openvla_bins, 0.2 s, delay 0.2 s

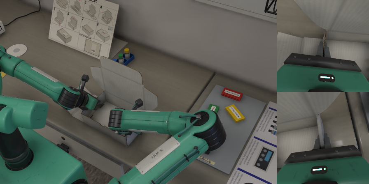R 6 144 1455, 38 20 91, 82 38 -42, 10. L -175 40 1562, 49 8 87, 76 43 -48, 2. Base. Camera 1177, -5 -69 -72

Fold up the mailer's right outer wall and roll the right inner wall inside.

130 127 131 133 130 125 1 119 127 113 128 128 128 56 128 128 128
